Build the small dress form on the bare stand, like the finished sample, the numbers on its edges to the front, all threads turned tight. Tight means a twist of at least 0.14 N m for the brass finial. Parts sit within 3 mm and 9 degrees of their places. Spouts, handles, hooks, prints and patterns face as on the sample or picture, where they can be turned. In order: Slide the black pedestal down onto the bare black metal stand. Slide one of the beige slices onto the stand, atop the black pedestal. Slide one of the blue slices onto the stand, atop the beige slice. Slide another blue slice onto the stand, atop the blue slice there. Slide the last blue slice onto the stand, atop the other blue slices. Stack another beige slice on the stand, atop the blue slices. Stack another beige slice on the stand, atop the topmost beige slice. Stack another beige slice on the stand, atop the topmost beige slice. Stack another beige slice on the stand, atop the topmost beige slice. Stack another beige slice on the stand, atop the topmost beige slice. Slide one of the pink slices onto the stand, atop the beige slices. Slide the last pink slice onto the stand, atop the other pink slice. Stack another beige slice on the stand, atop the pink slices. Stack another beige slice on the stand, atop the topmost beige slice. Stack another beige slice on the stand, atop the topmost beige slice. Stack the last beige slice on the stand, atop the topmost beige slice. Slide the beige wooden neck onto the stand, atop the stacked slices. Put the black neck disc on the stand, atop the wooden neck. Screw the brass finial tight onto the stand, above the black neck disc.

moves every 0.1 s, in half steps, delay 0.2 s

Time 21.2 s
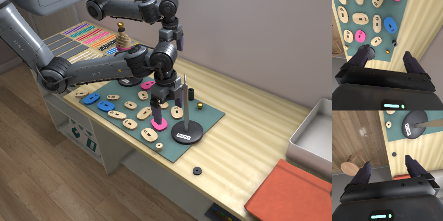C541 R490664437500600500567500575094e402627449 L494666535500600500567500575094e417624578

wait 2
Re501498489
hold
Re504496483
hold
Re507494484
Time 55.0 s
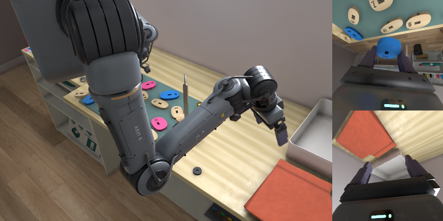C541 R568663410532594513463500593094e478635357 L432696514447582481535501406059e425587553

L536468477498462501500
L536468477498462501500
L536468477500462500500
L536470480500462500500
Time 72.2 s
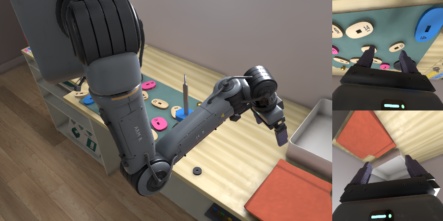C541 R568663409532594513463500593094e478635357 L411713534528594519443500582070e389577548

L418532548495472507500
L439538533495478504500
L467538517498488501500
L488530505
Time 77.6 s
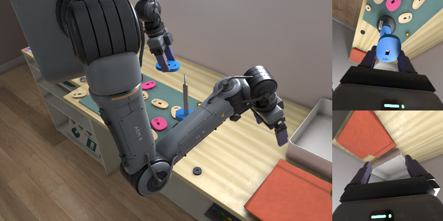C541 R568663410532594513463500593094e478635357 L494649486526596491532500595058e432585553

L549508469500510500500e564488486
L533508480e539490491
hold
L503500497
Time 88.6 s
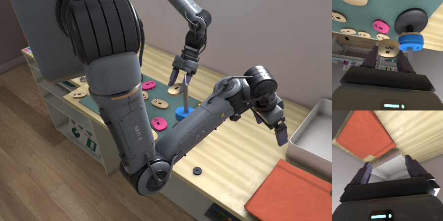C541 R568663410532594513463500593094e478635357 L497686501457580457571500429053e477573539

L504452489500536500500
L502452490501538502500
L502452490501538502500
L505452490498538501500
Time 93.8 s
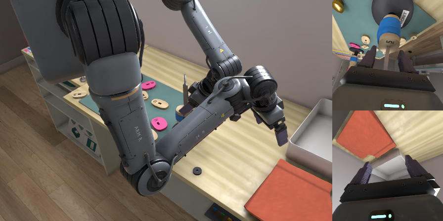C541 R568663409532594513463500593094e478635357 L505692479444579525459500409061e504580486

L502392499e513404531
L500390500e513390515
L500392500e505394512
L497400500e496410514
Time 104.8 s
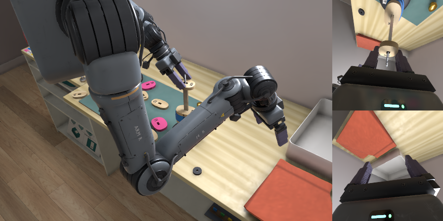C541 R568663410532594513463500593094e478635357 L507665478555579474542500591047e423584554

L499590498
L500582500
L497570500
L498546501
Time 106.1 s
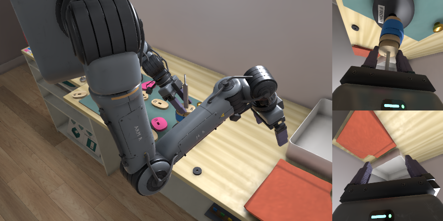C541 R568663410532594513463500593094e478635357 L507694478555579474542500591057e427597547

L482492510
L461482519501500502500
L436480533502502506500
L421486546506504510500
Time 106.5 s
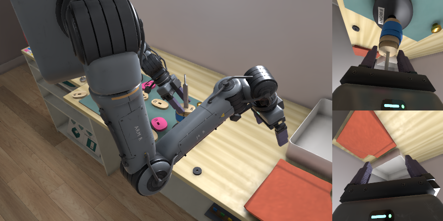C541 R568663409532594513463500593094e478635357 L504693479555579474542500591056e426596547

L416508555511506519500
L418532561513508528500e486462517
L421542564516510531500
L421544567518510534500
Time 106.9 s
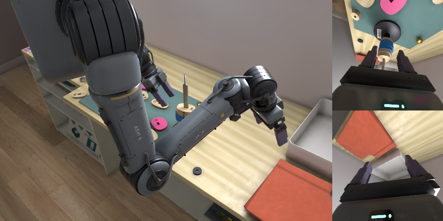C541 R568663410532594513463500593094e478635357 L489691488547585477545499590056e416587552

L418544564518510534500
L422542566520510533500
L421540567521510532500
L421540567521510532500
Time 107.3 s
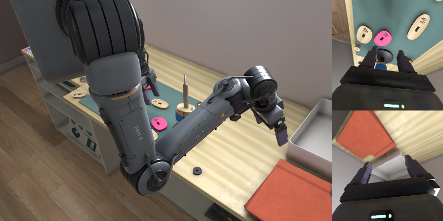C541 R568663410532594513463500593094e478635357 L469702504521597487552500585056e415582554

L419540566521510532500
L422540566520510530500e519516495
L425546563522508529500e525522492
L437550556519508526500
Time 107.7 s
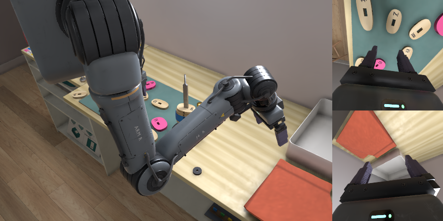C541 R568663410532594513463500593094e478635357 L453710517500600501558500582056e417584554

L457550536511506517500
L479544518506502508500
L491526505
L500508500
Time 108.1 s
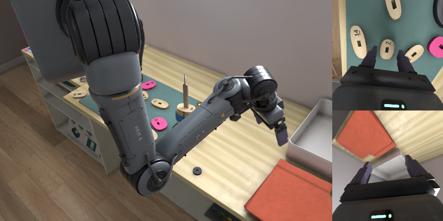C541 R568663410532594513463500593094e478635357 L439721529482597514562500578056e421590551

hold
hold
L502512499
L502524499501502502500
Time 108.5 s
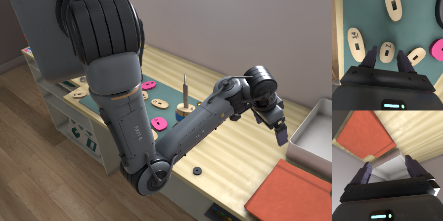C541 R568663410532594513463500593094e478635357 L439724529481597515562500578056e422592550

L500526500
L500520500500500500500
L500510500
hold
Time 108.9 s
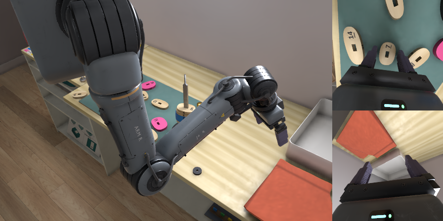C541 R568663409532594513463500593094e478635357 L439728529481597516563500578056e424595548

hold
L500500500500500500460
L500500500500500500460
L500500500500500500460
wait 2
L500500500500500500460
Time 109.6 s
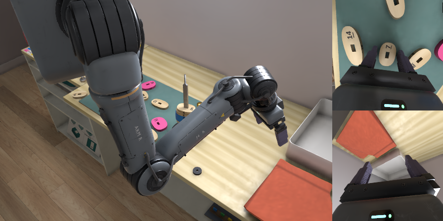C541 R568663410532594513463500593094e478635357 L439729529481597515563500578056e424596548

L500500500500500500490
L500500500500500500490
L500490500500500500490
L500474500
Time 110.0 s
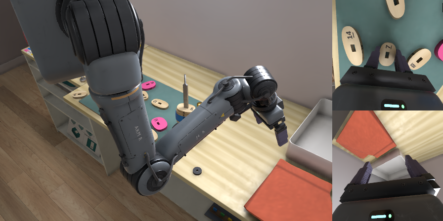C541 R568663410532594513463500593094e478635357 L439729529481597515563500578042e424596548

L506456498500508500500
L515442493500520500500
L522442486500528500500
L526452484500534500500
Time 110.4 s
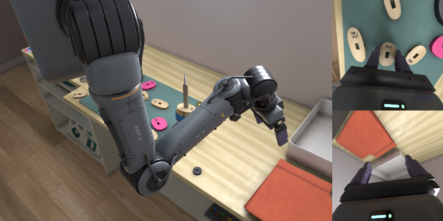C541 R568663410532594513463500593094e478635357 L440722528482597516566500575042e423592550

L527462480500538500500
L527464480500538500500e515488506
L529464481500538500500
L530466480500538500500
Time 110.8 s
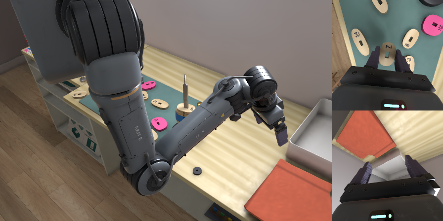C541 R568663410532594513463500593094e478635357 L445712525486597520582500558042e422587552

L527466480500538500500
L529464478500538500500
L529464481501538502500
L530466480501538502500
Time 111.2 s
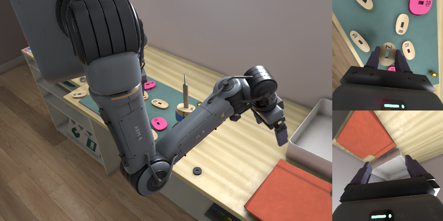C541 R568663409532594513463500593094e478635357 L452703520493597523596500528042e425585554

L530466480500538500500
L529464481500538500500
L529464481500538500500
L529464478500538500500e517488504
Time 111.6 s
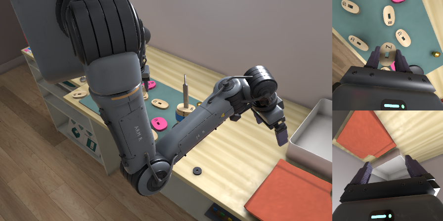C541 R568663409532594513463500593094e478635357 L458696516500597525600500499042e427583554

L530464477500538500500e521486506
L530464480500538500500
L530466480500538500500
L529466478500538500500
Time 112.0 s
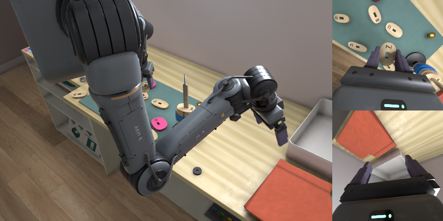C541 R568663410532594513463500593094e478635357 L464688512506597524596500474042e430581555

L530464477500538500500
L529464478500538500500
L529464478500538500500
L528464477500538500500
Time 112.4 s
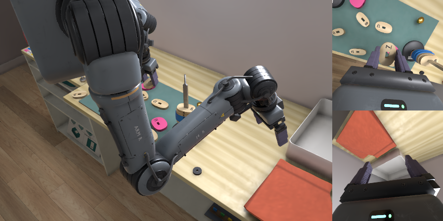C541 R568663410532594513463500593094e478635357 L472680507514597520583500444042e434578556

L528466477498538501500
L529466478498538501500
L529464478500538500500
L528464477500538500500
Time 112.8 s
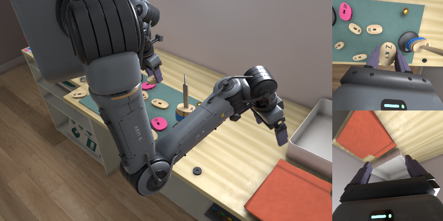C541 R568663410532594513463500593094e478635357 L478672502519597515563500422042e437576556

L528464477500538500500
L529464478500538500500e524480501
L528464477500538500500
L528464477500538500500
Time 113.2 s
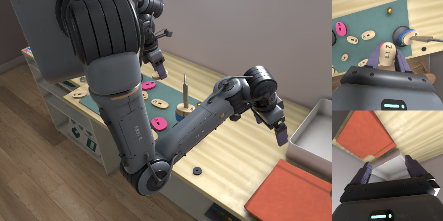C541 R568663410532594513463500593094e478635357 L484664497522597509537500407042e441573556

L528464477500538500500
L526464478500538500500
L528466477500536500500
L529470475500536500500
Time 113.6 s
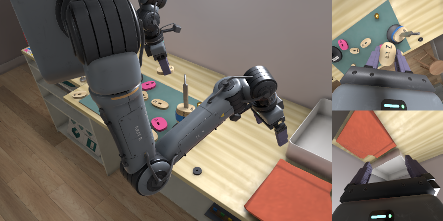C541 R568663410532594513463500593094e478635357 L490656492524597502509500400042e446569556

L532476473500536500500
L535482470498534501500
L538492468498530501500
L541500465500528500500
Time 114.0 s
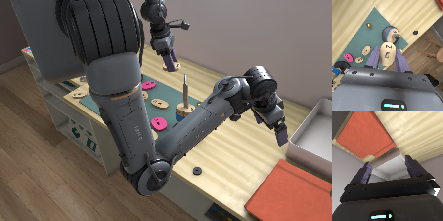C541 R568663410532594513463500593094e478635357 L497650486524597496481500402042e451566555

L540504466499526498500e543498480
L535506473499520498500e534498482
L521506485500512500500e521504488
L509502492
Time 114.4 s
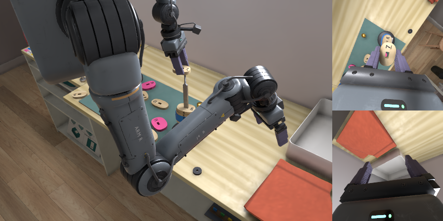C541 R568663409532594512463500593094e478635357 L505650479522597491461500408042e461566551

hold
hold
hold
L498510501500500500507
L498520504500502500500
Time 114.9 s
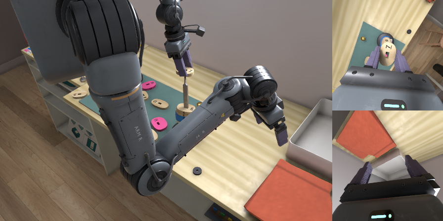C541 R568663410532594513463500593094e478635357 L507650477522597490458500409042e464567550

L498530504
L501536502
L500546500
L499554498
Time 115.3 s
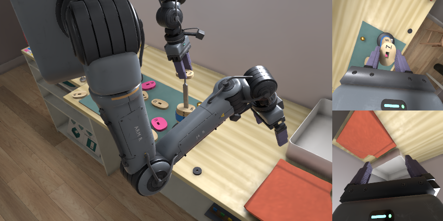C541 R568663410532594513463500593094e478635357 L507654478522597490457500410042e462569550

L499548498
L500538500
L500536500
L500534500499500498500
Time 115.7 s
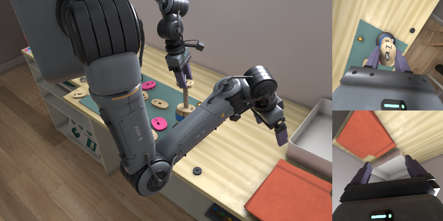C541 R568663409532594513463500593094e478635357 L507665478522597490457500410043e461575549

L500520500494500487500
L500504500488500473500
L499496498484500469500
L499496498483500467500
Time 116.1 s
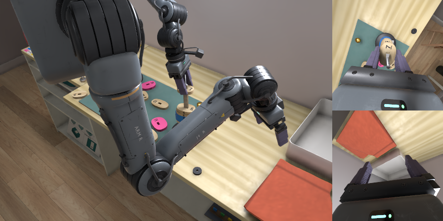C541 R568663409532594513463500593094e478635357 L507671478525596488457500410043e457579549

L499496498483500467500
L499496498484500469500
L500496500484500469500
L500496500485500470500
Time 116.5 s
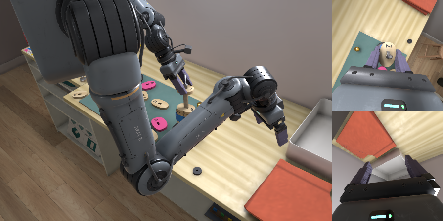C541 R568663410532594513463500593094e478635357 L507671478548585477458500409043e437580555

L500498500494500484500
L500502500501502502500e508496501
L500516500504502507500e520498499
L500532500502500506500
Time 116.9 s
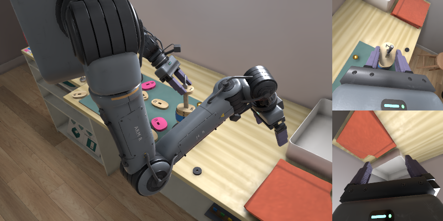C541 R568663409532594513463500593094e478635357 L507670478563572471458500409043e427582555

L500556500
L500572500501500502500
L500568500
L500556500
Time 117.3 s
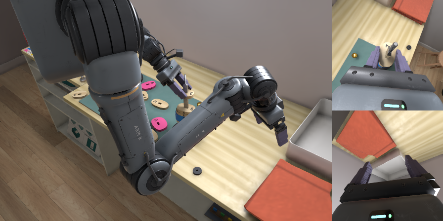C541 R568663410532594513463500593094e478634357 L507678478560575472457500410043e431584553

L498536501
L500520500
L500510500
hold
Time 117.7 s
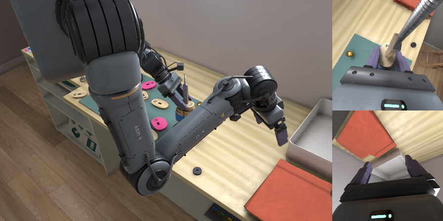C541 R568663409532594513463500593094e478634357 L507690478559575472457500410043e434591550

hold
L500500500500500500510
L500500500500500500508
hold
hold
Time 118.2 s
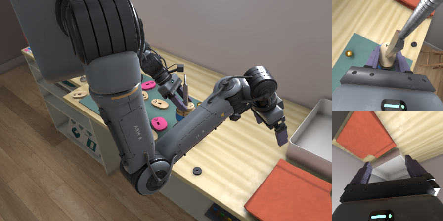C541 R568663410532594513463500593094e478634357 L507691478559576472457500410043e434592549

L491498502
L481490508
L461482519
L442476533501502502500
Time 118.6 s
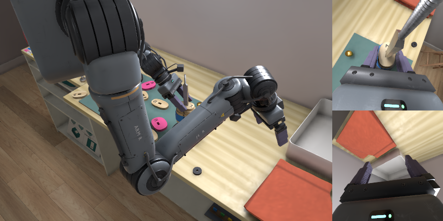C541 R568663409532594513463500593094e478634357 L507691478559576472457500410051e434591550

L431488548502510506500
L436512564505520509500
L444530573508526512503
L445540578507530515500e488464513
